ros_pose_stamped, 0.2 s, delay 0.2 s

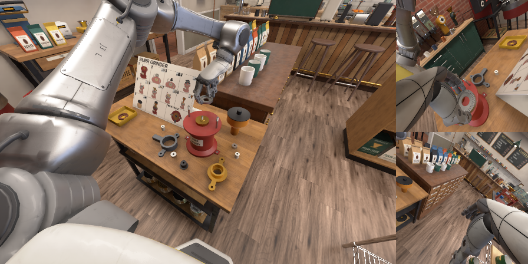R 406 -389 444, 0 0 -100, 100 0 0, 104, tips 9 -10 133, 25 112 135, 7 113 135, -11 113 131. L 614 220 223, 1 1 -100, 90 -43 1, 51, tips 13 -15 134, 26 -83 136, 7 -83 135, -11 -47 60. Base. Head 25 45. Camera 128 32 546, 64 30 -71, 42 -91 0
right_pose: {position: {x: 0.4058, y: -0.3894, z: 0.4438}, orientation: {x: -0.707, y: -0.707, z: 0.000, w: 0.002}}
right_gripper: {position: 0.1037}
right_thumb: {thumb_x: 0.0088, thumb_y: -0.0100, thumb_z: 0.1331}
right_index: {index_x: 0.0249, index_y: 0.1122, index_z: 0.1349}
right_middle: {middle_x: 0.0065, middle_y: 0.1127, middle_z: 0.1353}
right_ring: {ring_x: -0.0114, ring_y: 0.1131, ring_z: 0.1314}
left_pose: {position: {x: 0.6136, y: 0.2196, z: 0.2233}, orientation: {x: 0.846, y: 0.533, z: 0.007, w: 0.001}}
left_gripper: {position: 0.0514}
left_thumb: {thumb_x: 0.0128, thumb_y: -0.0154, thumb_z: 0.1340}
left_index: {index_x: 0.0261, index_y: -0.0829, index_z: 0.1355}
left_middle: {middle_x: 0.0073, middle_y: -0.0832, middle_z: 0.1349}
left_ring: {ring_x: -0.0108, ring_y: -0.0470, ring_z: 0.0602}
base: {forward: 0.0000, left: 0.0000, turn_left: 0.000}
head: {pan: 0.433, tilt: 0.791}

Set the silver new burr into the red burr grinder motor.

right_pose: {position: {x: 0.4060, y: -0.3887, z: 0.4439}, orientation: {x: -0.707, y: -0.707, z: 0.000, w: 0.002}}
left_pose: {position: {x: 0.5432, y: 0.2051, z: 0.2185}, orientation: {x: 0.757, y: 0.653, z: -0.003, w: 0.002}}
left_gripper: {position: 0.0368}
left_thumb: {thumb_x: 0.0128, thumb_y: -0.0263, thumb_z: 0.1328}
left_index: {index_x: 0.0247, index_y: -0.0775, index_z: 0.1342}
left_middle: {middle_x: 0.0071, middle_y: -0.0784, middle_z: 0.1339}
left_ring: {ring_x: -0.0108, ring_y: -0.0471, ring_z: 0.0602}
base: {forward: 0.0000, left: 0.0002, turn_left: 0.000}
